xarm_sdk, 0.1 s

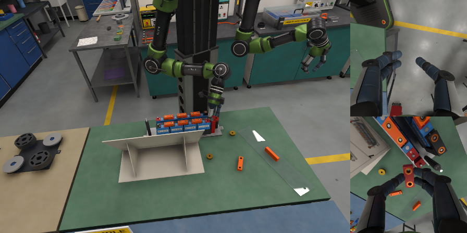R 283 -147 162, 0 0 -100, -53 85 0, 14, tips 0 -15 145, 12 16 147, -12 17 146. L 338 441 266, 0 0 -100, 31 95 0, 29, tips 0 24 145, 12 -22 146, -12 -22 146. Base. Camera 862 -603 859, -67 28 -69, 45 89 -7
right.set_servo_cartesian([283.5, -147.4, 162.0, -179.8, 0.0, -148.1])
right.set_gripper_position(97)
right.move_thumb(0.0, -15.0, 145.1)
right.move_index(11.5, 16.4, 146.6)
right.move_middle(-11.5, 16.6, 146.2)
left.set_servo_cartesian([337.6, 440.8, 266.3, -179.8, 0.0, 162.0])
left.set_gripper_position(195)
left.move_thumb(0.0, 23.8, 145.4)
left.move_index(11.5, -22.1, 146.2)
left.move_middle(-11.5, -22.5, 146.3)
base.move(0.0, 0.0, 0.0)

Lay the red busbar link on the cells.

right.set_servo_cartesian([270.8, -144.4, 165.7, -179.8, 0.0, -134.6])
right.set_gripper_position(2)
right.move_thumb(0.0, 0.0, 139.1)
right.move_index(11.5, 3.9, 142.1)
right.move_middle(-11.5, 3.7, 140.9)
left.set_servo_cartesian([337.8, 440.9, 266.3, -179.9, 0.0, 162.0])
left.move_index(11.5, -22.0, 146.2)
left.move_middle(-11.5, -22.6, 146.2)
base.move(0.0, 0.1, 0.0)
